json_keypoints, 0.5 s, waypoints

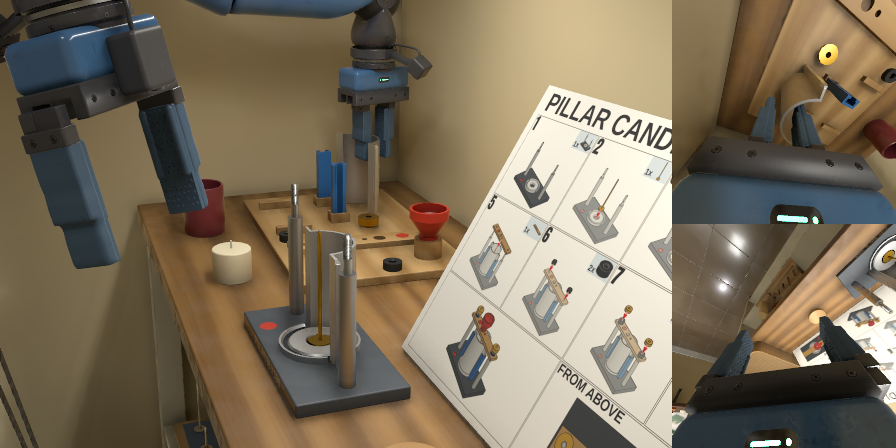R 343 -326 1082, 23 -10 -97, 49 87 3, 94. L 619 365 951, 0 0 -100, -90 -43 0, 26. Base. Camera 395 -861 1254, 13 94 -32, 99 -14 0
{"right": {"points": [315.3, -315.0, 1198.4, 314.6, -376.1, 1080.5, 370.6, -276.8, 1083.8]}, "left": {"points": [618.9, 365.6, 1071.2, 597.9, 355.3, 951.2, 639.7, 375.2, 951.1]}, "base": [0.0, 0.0, 0.000]}

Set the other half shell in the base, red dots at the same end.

{"right": {"points": [315.1, -314.9, 1198.5, 314.5, -376.0, 1080.5, 370.4, -276.8, 1083.9]}, "left": {"points": [619.2, 365.7, 1068.6, 610.3, 361.1, 948.6, 628.6, 369.8, 948.6]}, "base": [0.0, -0.1, 0.000]}
